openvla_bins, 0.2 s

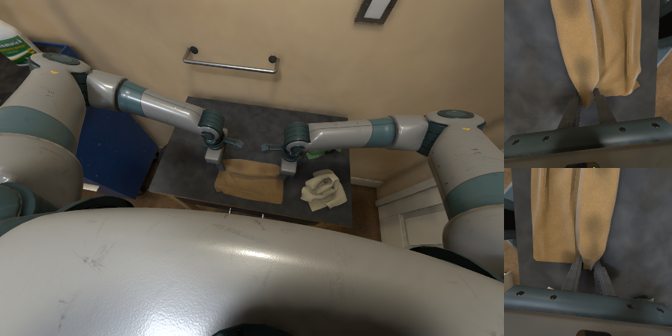R 127 21 756, 0 41 91, 19 -90 40, 26. L -120 -16 774, 0 42 91, -19 89 -42, 29. Base. Camera 1471, 0 -41 -91

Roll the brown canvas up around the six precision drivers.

128 128 128 129 128 128 44 128 128 128 127 128 128 47 128 128 128
